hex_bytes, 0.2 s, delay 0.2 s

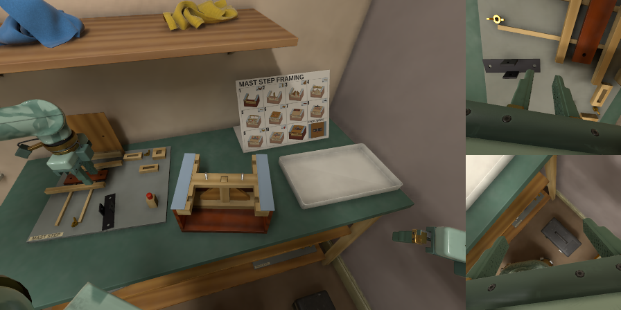R 418 445 159, 14 91 40, 94 1 -34, 110. L -423 477 374, 0 100 0, -11 0 99, 28. Base. Head 20 46. Camera 587, 0 72 69, 100 0 0

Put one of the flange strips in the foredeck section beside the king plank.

80080080080080080000098A86E8D37F57F77E8BDE800800800800800
